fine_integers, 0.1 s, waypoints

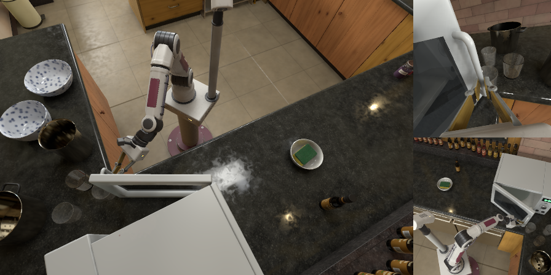R 694 119 1155, 85 -19 -49, -21 -98 0, 13. Camera 715 559 2050, -38 -20 -90, -51 86 3
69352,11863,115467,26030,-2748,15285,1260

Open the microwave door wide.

61979,9548,115456,25694,-4073,14750,0
